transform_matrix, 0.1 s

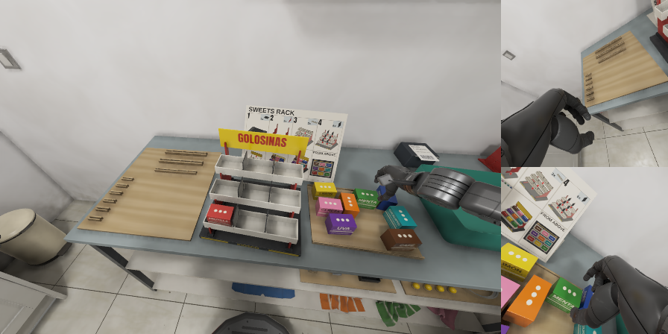R 520 -385 139, 20 -2 -98, 97 -12 20, 35, tips 15 12 124, 15 81 125, 6 44 74, -10 40 66, -21 39 60. L 167 479 292, 0 0 -100, -96 -29 0, 18, tips 13 -29 124, 21 -62 125, 4 -62 125, -10 -40 66, -22 -39 60. Base. Camera 84 7 611, 73 7 -68, 9 -100 0
right matrix: 0.117 0.972 0.202 0.520 0.993 -0.117 -0.016 -0.385 0.008 0.202 -0.979 0.139; gripper: 0.035; thumb: 0.015 0.012 0.124; index: 0.015 0.081 0.125; middle: 0.006 0.044 0.074; ring: -0.010 0.040 0.066; little: -0.021 0.039 0.060
left matrix: 0.292 -0.957 -0.001 0.167 -0.956 -0.292 0.004 0.479 -0.004 0.000 -1.000 0.292; gripper: 0.018; thumb: 0.013 -0.029 0.124; index: 0.021 -0.062 0.125; middle: 0.004 -0.062 0.125; ring: -0.010 -0.040 0.066; little: -0.022 -0.039 0.060
base: 0.000 0.000 0.000

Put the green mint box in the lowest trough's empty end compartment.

right matrix: 0.119 0.971 0.205 0.543 0.993 -0.118 -0.018 -0.394 0.006 0.206 -0.978 0.111; middle: 0.006 0.043 0.073; little: -0.021 0.039 0.059
left matrix: 0.292 -0.957 -0.001 0.167 -0.957 -0.292 0.003 0.479 -0.003 0.000 -1.000 0.292; thumb: 0.014 -0.029 0.125; middle: 0.005 -0.062 0.125; ring: -0.010 -0.040 0.067; little: -0.021 -0.039 0.060
